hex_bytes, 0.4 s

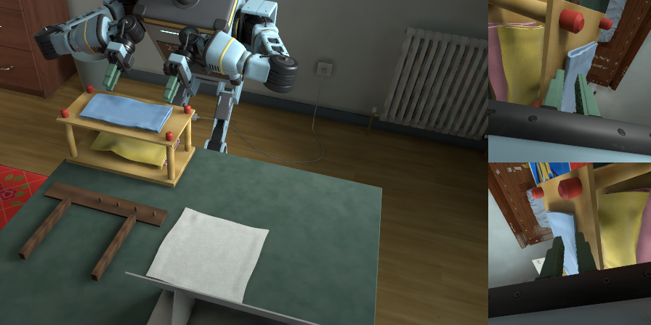R -372 781 1263, -23 51 -83, 13 86 49, 18. L -181 783 1214, -27 52 -81, -15 -86 -49, 17. Base. Camera 981, 4 65 76, 100 -7 0

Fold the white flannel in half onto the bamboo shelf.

8017786446B87FD7FABFD7F487D64F94F7FB7F3BCE800800800
